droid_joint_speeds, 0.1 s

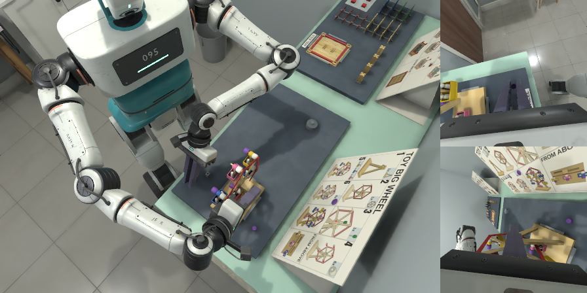R joints 74 14 -64 43 -58 83 8, 570 28 186, -22 84 -50, 12 -48 -87, 0. L joints 73 21 -93 114 -122 62 18, 378 -88 61, 18 -46 -87, -98 -20 -10, 14. Torso joints 362. Base. Camera 744 -178 972, -39 24 -89, 60 80 -5

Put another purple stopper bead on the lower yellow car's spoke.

[0.00, 0.00, 0.00, -0.01, 0.00, 0.01, -0.01, 1.00, 0.37, -0.28, -0.27, 0.13, -0.52, 0.40, -0.36, 1.00, -0.001, 0.000, 0.000, 0.00]
